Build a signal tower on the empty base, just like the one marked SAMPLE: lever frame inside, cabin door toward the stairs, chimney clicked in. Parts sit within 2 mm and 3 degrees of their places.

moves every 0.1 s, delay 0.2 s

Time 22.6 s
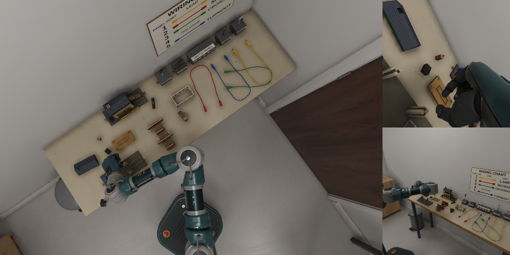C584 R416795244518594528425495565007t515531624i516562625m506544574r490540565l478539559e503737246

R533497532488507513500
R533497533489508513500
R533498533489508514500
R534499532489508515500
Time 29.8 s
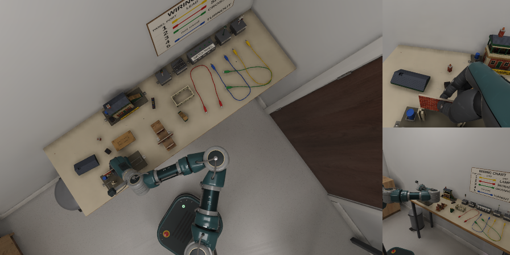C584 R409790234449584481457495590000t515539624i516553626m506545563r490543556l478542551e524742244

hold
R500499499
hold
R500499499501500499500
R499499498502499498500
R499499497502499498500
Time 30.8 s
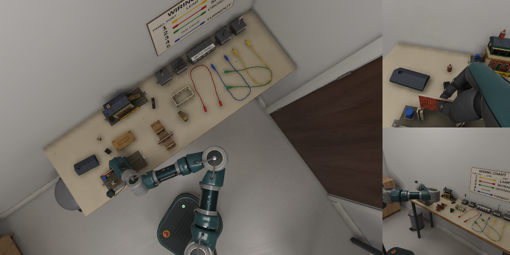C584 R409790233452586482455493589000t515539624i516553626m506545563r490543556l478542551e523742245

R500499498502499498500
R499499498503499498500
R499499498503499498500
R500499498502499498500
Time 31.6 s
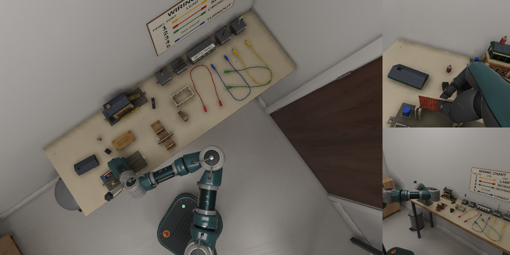C584 R409791233458590487452490587000t515539624i516553626m506545563r490543556l478542551e520742245

R500503498
R500502498500500501500
R500502498499500502500
R501502499498500504500
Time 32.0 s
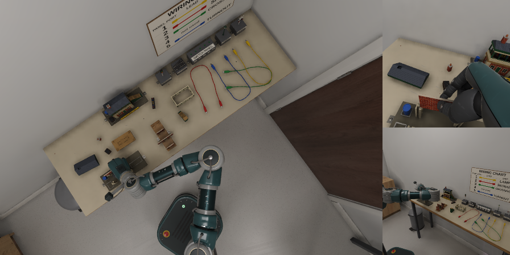C584 R409792233458590487452490587000t515539624i516553626m506545563r490543556l478542551e520743245

R502503500497500505500
R503504501496500505500
R503505500497500504500
R502505500
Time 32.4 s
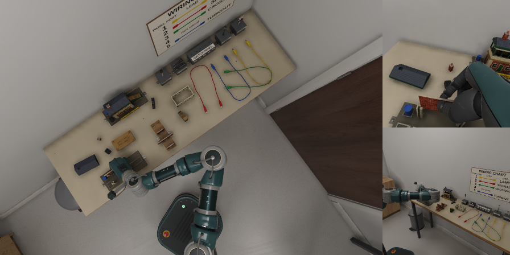C584 R409794233453587484453490588000t515539624i516553626m506545563r490543556l478542551e522744245

R501505499500500501500
R500505499
R500504499
R500504499
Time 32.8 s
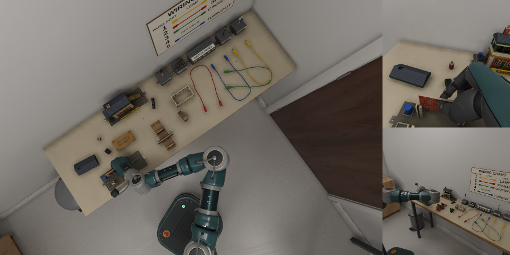C584 R410796233450585482453491588000t515539624i516553626m506545563r490543556l478542551e524744244

R501504498
R501505498
R501505499e499498500
R500505499
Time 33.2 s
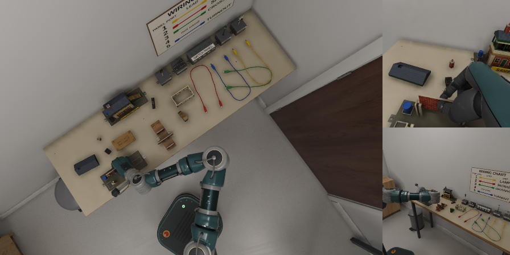C584 R410798233450585482453491588000t515539624i516553626m506545563r490543556l478542551e524745244

R500504499
R501505498
R501504499
R500504499
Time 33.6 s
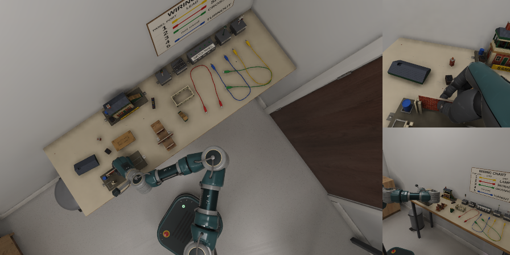C584 R410800233450585482453491588000t515539624i516553626m506545563r490543556l478542551e523745244

R500505499
R500505499
R501505499
R501504498
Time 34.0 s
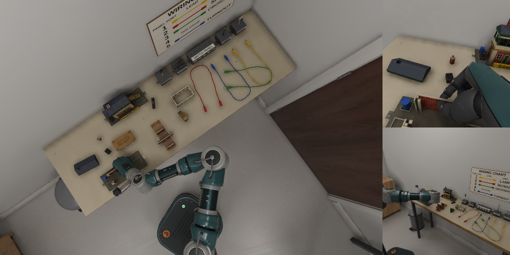C584 R410802233450585482453491588000t515539624i516553626m506545563r490543556l478542551e523746244

R500504498
R500502499
hold
hold
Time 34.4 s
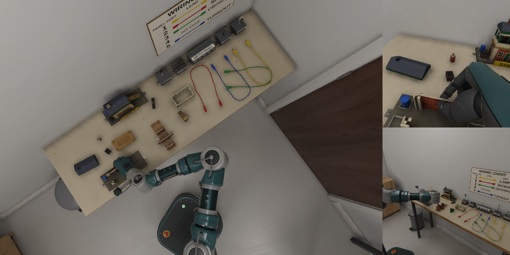C584 R410804233450585482453491588000t515539624i516553626m506545563r490543556l478542551e523747244

hold
Rt501505499i501495499
Rt501500500i500499500
Rt500499500i500501500
Rt500499500i500502500
Rt500498499i500502499
Rt500497500i500503500
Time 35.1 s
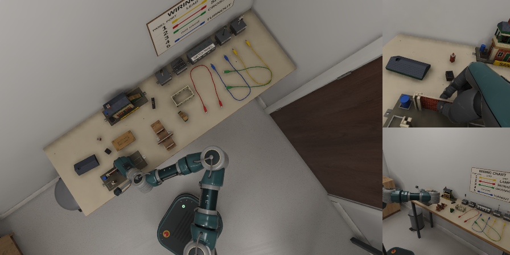C584 R410804233450585482453491588000t516538624i516554626m506545563r490543556l478542551e523747244

Rt500494500i499506500m500498503r500500503l501498502
Rt500496500i499506500m500500504r500499504l500499502
Rt500498500m500499507r500498507l501498506
Rm500500503l500500504
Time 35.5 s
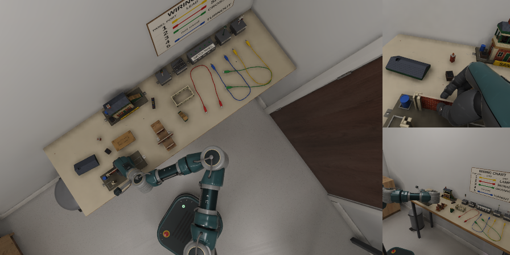C584 R410804233450585482453491588001t515535624i516557626m506545563r490543556l478542551e523747244

Rm500500502r500501503l500499502
Rm500500502r500500502l500500502
Rr500500502
Rm500500502
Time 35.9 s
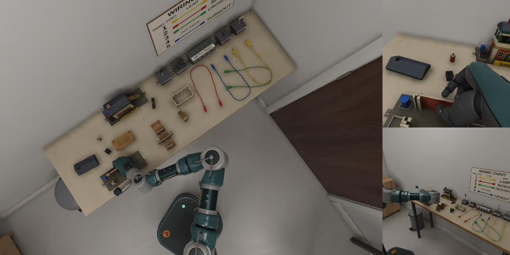C584 R410804233450585482453491588006t515532624i516562625m506544569r490541563l478540557e523747244

Rm500500502r500499501l500500501
R500496499t500498500i500502500m500500502r500499501
R500488499m500500502
R506481502l501500501
R516479508500501500500
R527482515499501500500
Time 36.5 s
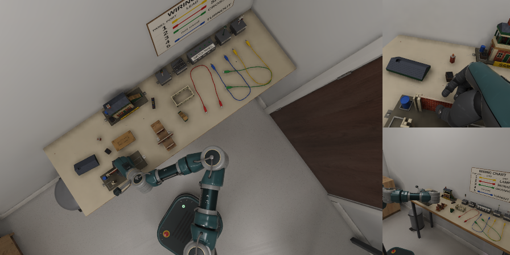C584 R410803233450585482453491588008t515531624i516563625m506544573r490540566l478540559e523746244

R537486521
R543491525499501500500
R546495526499501500500
R547497527499501500500
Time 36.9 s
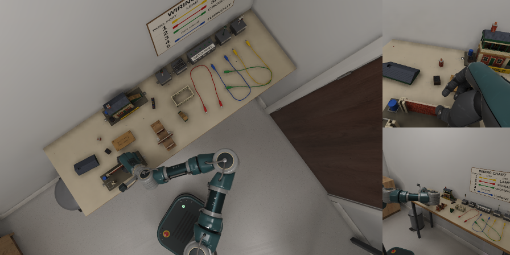C584 R420795240450585482454492588009t515530624i516564625m506544574r490540566l479540559e536742241

R547498528499501500500
R547498528
R547498527499501500500e533490473
R546499527e529490474
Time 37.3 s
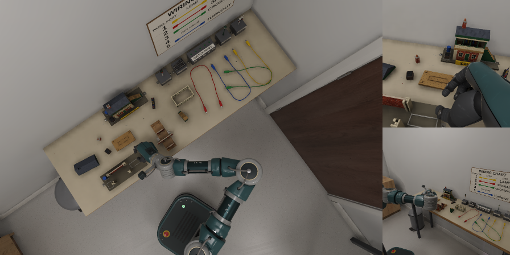C584 R439794251450585482455493589009t515530624i516564625m506544574r490540566l479540559e555737231

R543499526499501500500e522488478
R540501524e515487483
R536502520500501500500e511488486
R530505517500501500500e509491489
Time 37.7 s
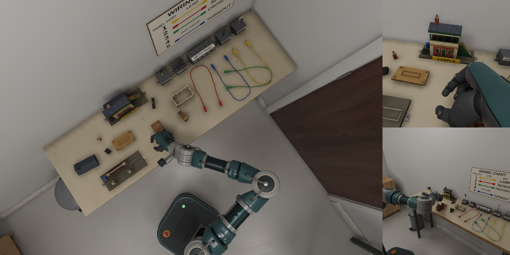C584 R458794263450584481456495590009t515530624i516564625m506544574r490540566l479540559e568732220

R524507513
R517508510
R511510505
R505508502
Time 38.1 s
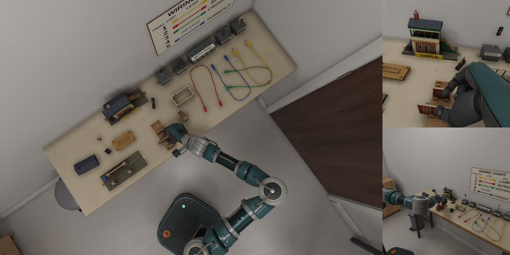C584 R470795271449584481457495590009t515530624i516564625m506544574r490540566l479540559e572728215

hold
hold
hold
hold
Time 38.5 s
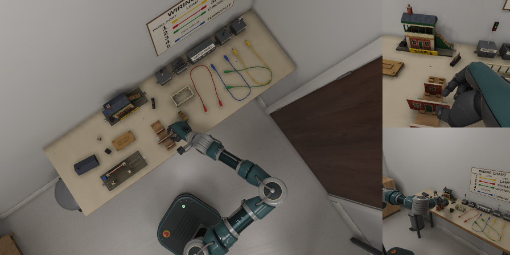C584 R475799273450584481457495590009t515530624i516564625m506544574r490540566l479540559e572728215

hold
R498500497
hold
hold
hold
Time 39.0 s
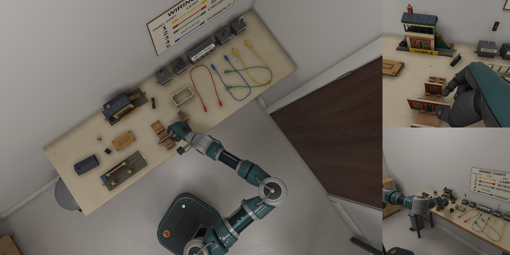C584 R474799273450584481457495590009t515530624i516564625m506544574r490540566l479540559e572728215

R494504497
R489509495
R486512493
R487512493499500499500t500502500i500497500
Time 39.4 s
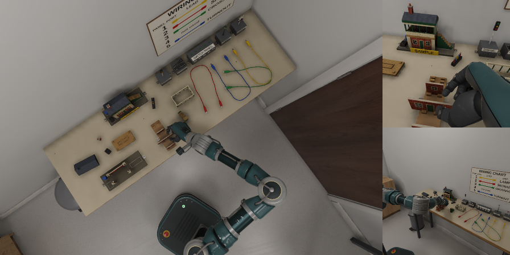C584 R473800272450584481457495590009t515530624i516564625m506544574r490540566l479540559e571728216

R489510493i500497499
R492507495500500500500t501507498i501493498m500499498r500501498l500500498
R495503496t499500500i500499500m500499501r500501500l500499500
Rt500503500i500497500m500499500r500500499
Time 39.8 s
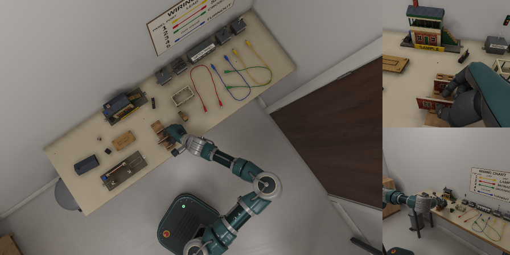C584 R468805270450584480457496590006t515532624i516561625m506544574r490540566l479540559e568730220

Rt500505499i500495499m500500497r500500497l500500498
Rt500500501i500500501m500501501r500500501l500500501
Rt500502501i500499501r500500502l500500501
Ri500499501
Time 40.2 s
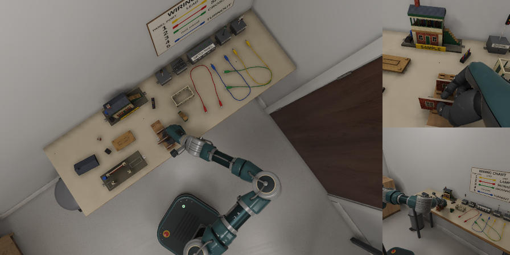C584 R468805270450584480457496590000t516537623i516556624m507543572r490540564l479539558e567730220

Rt500505500i501495500
Rt500505500i501495500
Ri501495500
Rt500504498i500496498m500500499r500500499
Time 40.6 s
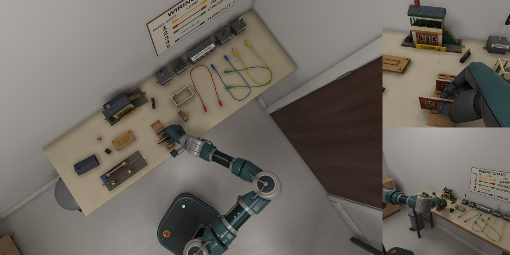C584 R468805270450584480457496590000t515538625i516555626m507544575r490540566l478539560e568730220

Rt500508496i501492496m500500497r500500497l501501498
Rt501511496i502491496
Rm500500497r500500497l501500497
R499500498i501491497m500500497r500500497l500500498
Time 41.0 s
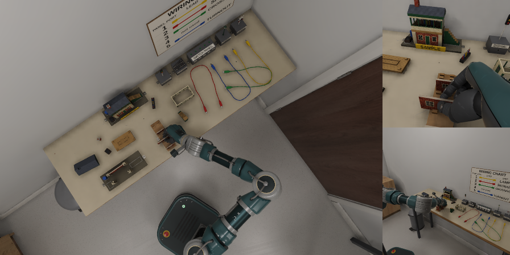C584 R468805270450584480457496590000t515539624i516554625m507544573r490540564l479539558e568730220

Rt501509497m500500497r500500497l500500498
Ri501490496m500500497r500500497l500500498
R499498498
R499492498m500500497r500501497l500501498
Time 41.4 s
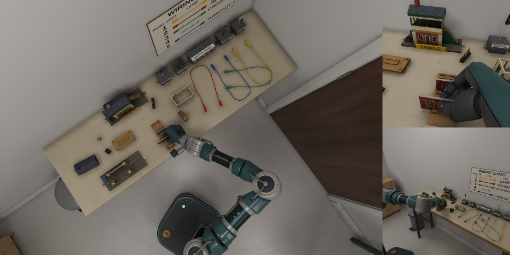C584 R468805270450584480457496590000t515540624i516554625m507544569r490540561l479540556e567731220

R498485497
R492480492m500500497r500501498l500501498
R484479484
R474480475m500501497r499501498l500501498
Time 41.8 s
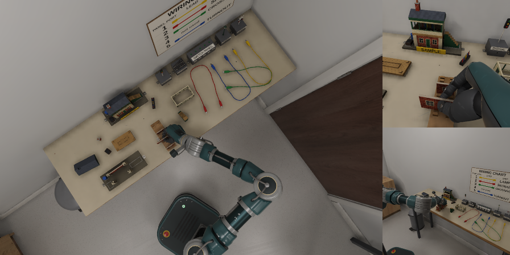C584 R467801270450584480457496590000t515540624i517554625m507544566r490541558l479541553e568730219

R467483469
R463486466
R462489465500499500500
R461490464
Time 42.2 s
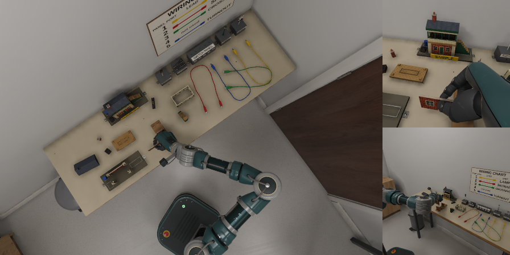C584 R456794260450584480457496590000t515540624i517554625m507545563r490542556l478542551e568731220

R461491464
R462491463
R462492464
R464493465
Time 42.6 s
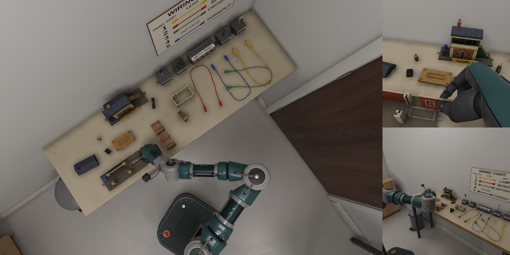C584 R440789245450584480457496590000t515540624i517554625m507545563r490542556l478542551e559735228

R466494468
R470496471
R474498474e464503515
R479502478e468503510
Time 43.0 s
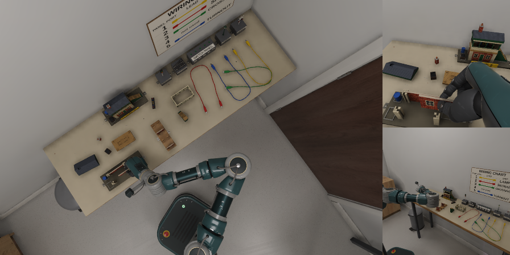C584 R426787232450584480457496590000t515540624i517554625m507545563r490542556l478542551e543739238

R483504483501500500500e475504508
R490509489
R495509494
R499506497
